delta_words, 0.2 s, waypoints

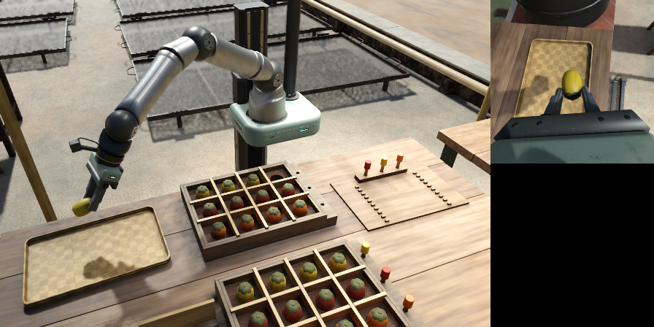R -411 683 769, -44 84 -32, -56 2 83, 36. Base. Camera 802, -1 59 81, 100 1 0

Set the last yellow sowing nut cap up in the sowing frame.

R right 94 up 15 away 37 tipaway 7 cw 2 tipright 14 close 5 B500500500
